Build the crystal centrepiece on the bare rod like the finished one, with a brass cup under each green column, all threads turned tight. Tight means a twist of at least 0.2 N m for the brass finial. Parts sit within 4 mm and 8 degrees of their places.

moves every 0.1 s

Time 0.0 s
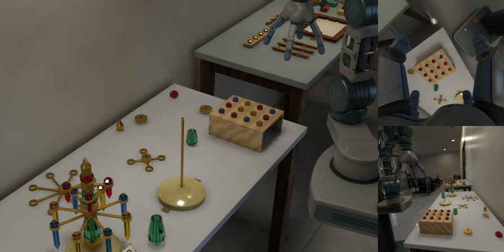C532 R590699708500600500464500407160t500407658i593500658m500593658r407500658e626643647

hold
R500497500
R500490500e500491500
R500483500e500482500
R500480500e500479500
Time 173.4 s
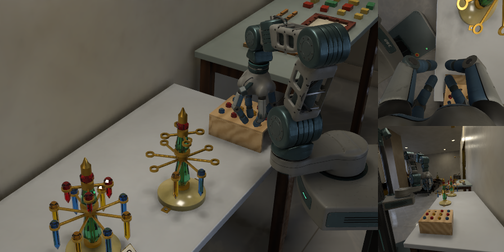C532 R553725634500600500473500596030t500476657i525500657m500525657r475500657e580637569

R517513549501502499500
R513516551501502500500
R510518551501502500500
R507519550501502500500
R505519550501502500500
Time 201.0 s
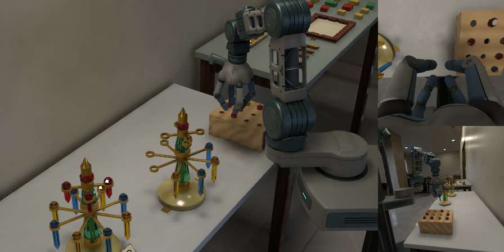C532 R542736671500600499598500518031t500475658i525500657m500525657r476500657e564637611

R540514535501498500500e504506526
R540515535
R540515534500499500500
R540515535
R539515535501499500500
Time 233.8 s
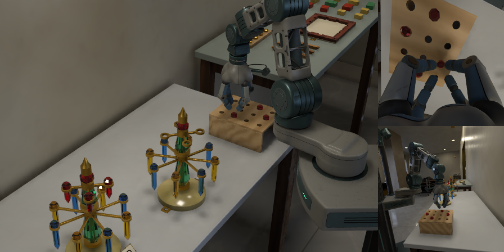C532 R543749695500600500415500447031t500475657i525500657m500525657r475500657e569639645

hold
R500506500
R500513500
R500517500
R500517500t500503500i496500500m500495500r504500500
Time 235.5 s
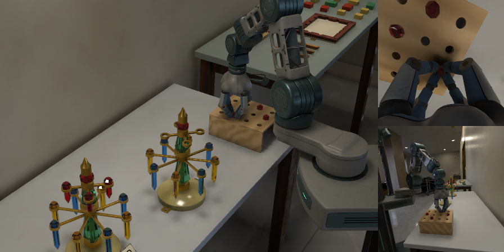C532 R543757695500600500415500447018t500481657i518500657m500518657r482500657e566641650

R500478500
R500463500
R500454498
R500455491e509491469
R499459481
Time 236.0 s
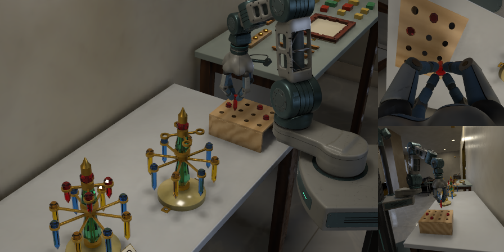C532 R543739694500600500415500447018t500481657i518500657m500518657r482500657e571637638

R497463470500504500500
R496465463499508500500
R494468458499512500500
R492471455499514499500
R490473454499515499500
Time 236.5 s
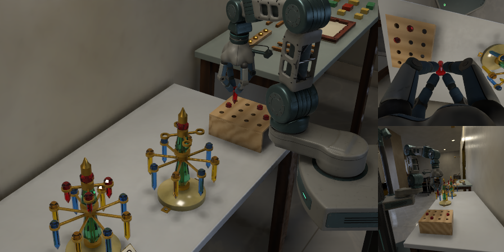C532 R541721674500600501408500461018t500481657i518500657m500518657r482500657e577635615

R489474454499516500500
R487476453499517500500
R485477453499518500500
R483478453499518500500
R482480453499518499500
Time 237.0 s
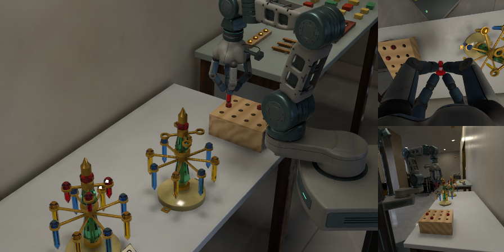C532 R533708649499600501400499491018t500481657i518500657m500518657r482500657e583637596

R480481453499519499500
R478483454499518500500
R476485455499518500500
R475487455499518500500
R472489455500517500500
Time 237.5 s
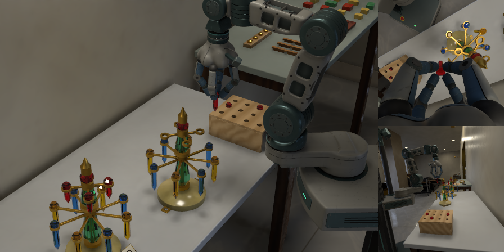C532 R520698622500600500404500528018t500481657i518500657m500518657r482500657e584636588

R471492456500516501500
R469498456499514501500
R469503459499513500500
R471512465500510500500
R476520473500507501500
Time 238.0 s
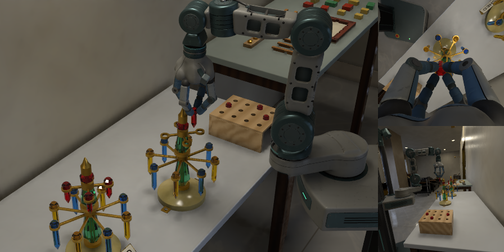C532 R505700601501600501413500550018t500481657i518500657m500518657r482500657e576635585

R485520484
R493517493
R498510499
hold
hold
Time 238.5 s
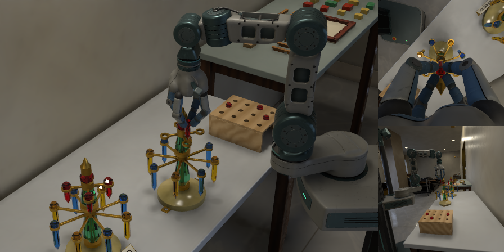C532 R502706598500600500414500551018t500481657i518500657m500518657r482500657e573635584

R500503500500500502500
R501506500501500503500
R501509500
R501511500
R500512500
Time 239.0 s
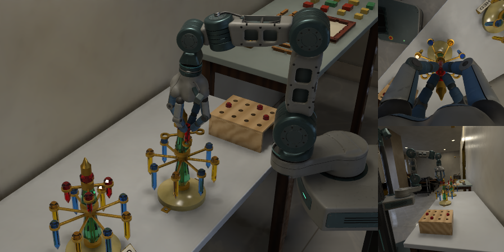C532 R502710598497600501414497551018t500481657i518500657m500518657r482500657e574635583

R500514500
R500518500
R499522500
R499519500
R500513500i493500497m500493497r506500498
